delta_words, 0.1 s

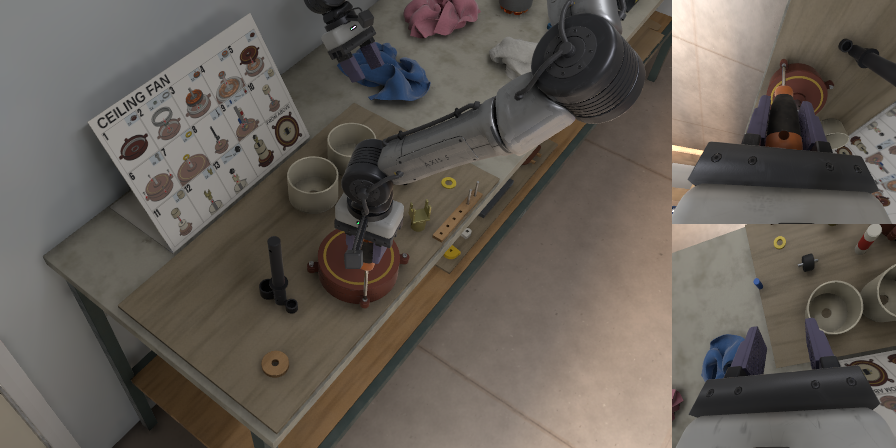R 61 926 1171, 48 75 -46, -68 0 -73, 50. L 50 903 687, 0 100 0, -90 0 43, 33. Base. Camera 1105, 0 78 63, 100 0 0

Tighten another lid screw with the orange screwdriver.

R right 0 L down 2 cw 8 close 33
